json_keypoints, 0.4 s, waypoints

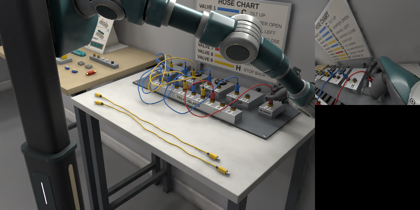R 457 -541 88, 31 83 -46, 95 -30 9, 13, tips 17 27 106, 17 67 107, 6 43 74, -10 41 66, -22 39 59. Base. Camera -656 -643 600, 79 39 -46, 43 -90 -2
{"arm": {"points": [419.8, -640.5, 143.2, 441.3, -535.6, 86.7, 472.5, -545.6, 89.6], "thumb": [17.4, 27.1, 106.3], "index": [17.5, 66.8, 107.3], "middle": [6.5, 43.2, 74.2], "ring": [-9.7, 40.6, 65.6], "little": [-21.6, 39.5, 59.3]}, "base": [0.0, 0.0, 0.000]}

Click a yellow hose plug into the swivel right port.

{"arm": {"points": [419.5, -639.4, 161.4, 441.0, -534.5, 104.8, 472.2, -544.4, 107.8], "thumb": [18.0, 27.9, 106.4], "index": [17.4, 66.7, 107.3], "middle": [6.5, 43.2, 74.4], "ring": [-9.7, 40.7, 65.5], "little": [-21.4, 39.1, 59.0]}}
